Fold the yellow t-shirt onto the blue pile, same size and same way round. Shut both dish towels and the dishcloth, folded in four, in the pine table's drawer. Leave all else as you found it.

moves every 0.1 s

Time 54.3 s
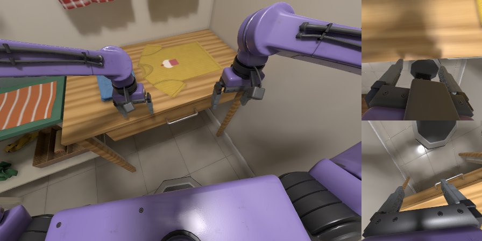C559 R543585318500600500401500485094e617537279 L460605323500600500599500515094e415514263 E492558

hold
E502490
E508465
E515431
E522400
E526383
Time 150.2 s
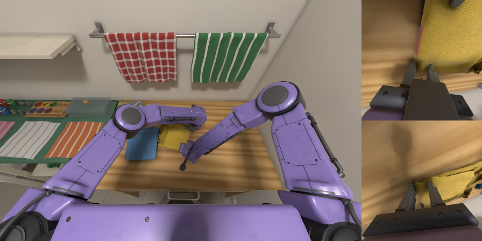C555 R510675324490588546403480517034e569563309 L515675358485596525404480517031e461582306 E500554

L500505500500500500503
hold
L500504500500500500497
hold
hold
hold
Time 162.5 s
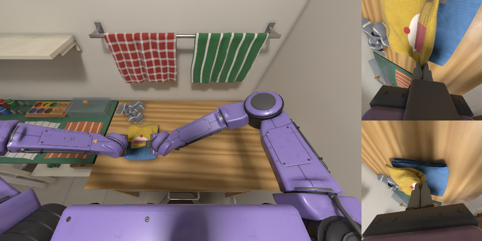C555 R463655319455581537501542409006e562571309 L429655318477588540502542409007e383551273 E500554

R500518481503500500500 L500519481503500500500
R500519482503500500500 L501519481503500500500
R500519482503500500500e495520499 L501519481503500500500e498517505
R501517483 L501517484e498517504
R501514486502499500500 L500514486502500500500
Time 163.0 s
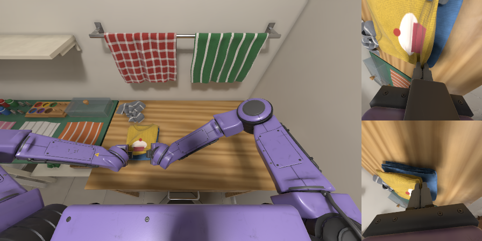C555 R463662312455580540501545411006e560578309 L430663311477587544501545411007e382557275 E500554

R501510491502500500500 L500509490
L500505494
hold
R500501499
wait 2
R500501498498499500500 L500503497497500500500
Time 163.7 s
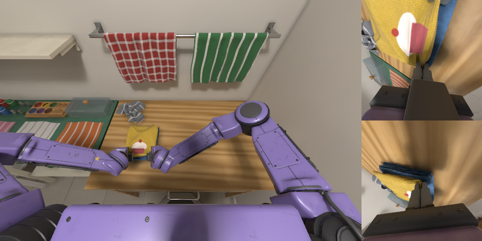C555 R463664310455579541501547412006e559581309 L430664309477586546502547412007e381559275 E500554

R500502497496499500500 L500504496495500500500
R501503495493500500500 L501505494492500500500
R502503494491500499500 L501505492490500500500
R502504492489500499500 L501506491488500500500
R502504492489500499500 L501506490488500500500
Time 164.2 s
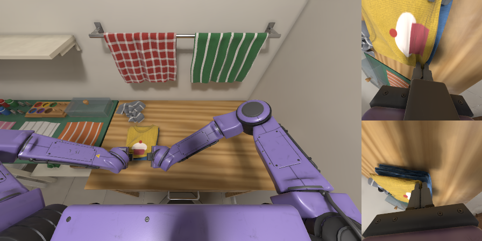C555 R464664309455582535501539408006e560580309 L430664308477589539502540409008e382558276 E500554

R502505493490500499500 L501507491489500500500
R501505494492500499500 L501507491490500500500
R501504497494500500500
hold
R500503502
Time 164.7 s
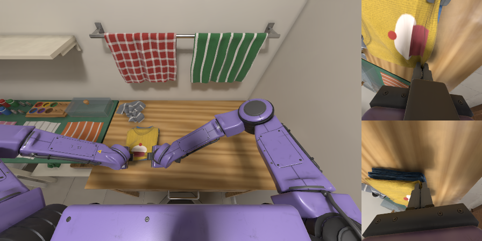C555 R464665307455585526502530405006e561579310 L431665306477592530502532405007e384556279 E500554

hold
R499503504500500499500
hold
hold
R500503502499500499510 L498506501497500500505
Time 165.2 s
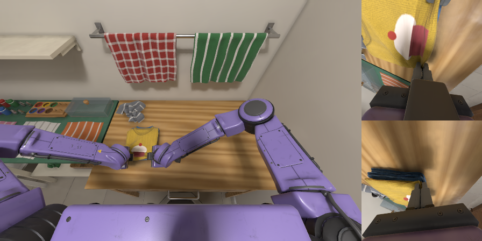C555 R464665307455585526502530405009e561579310 L431665306477593530501531405010e384555279 E500554

R500503501497500499514 L498506500496500500513
R499502498496500500500 L499504498495500500500
R500500496495500500509 L499502496494499500509
R500499495494500500500 L499502495493499500500
R501496495494500500503 L498499495493500500503
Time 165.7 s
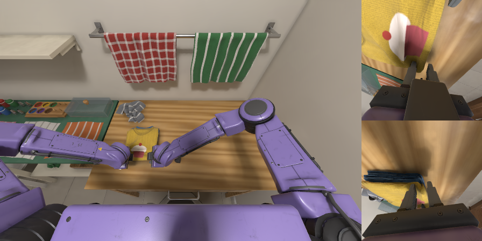C555 R464665305455587520502524403032e561578309 L431665304477595523502524403032e385554278 E500554

R501493495494500500500 L497495495494500500500
R502488495495500500500 L496490495494500500500
R503485495495500499500 L496486496494500500500
R505482497495500499504 L495482497494500500504e494489485
R508477502494500499500 L493477501494500500500
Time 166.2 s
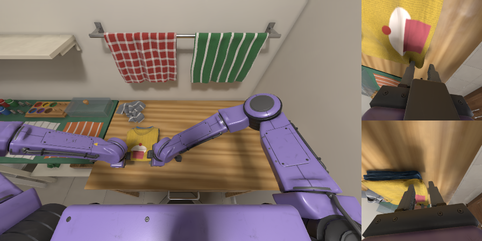C555 R466660303456589514502517401036e563574309 L429660302477596516502516401036e384551275 E500554

R512472506493500500500 L490471506493500500500
R514467510492500500500e524480498 L487467509493500500500
R514466511492500500500e525483497 L486466510493500500500
R512470509494500500500 L488470508494500500500
R509477506495500500500 L491477507495500500503
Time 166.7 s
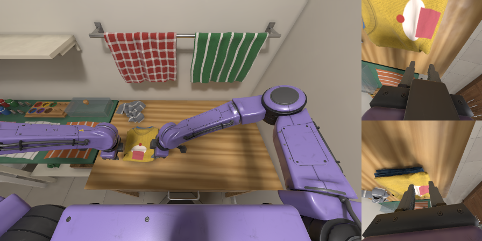C555 R471647307456590506502507400036e571566308 L424648305478597507502507400036e380544264 E500554

R505486503 L494486504
hold
hold
R500500501
hold
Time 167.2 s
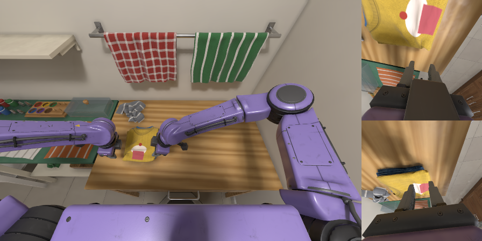C555 R472645307456590504502505400036e574564308 L423645306478597505502505400039e381543262 E500554

hold
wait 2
B504500500
B517500500
B532500500
B542500500
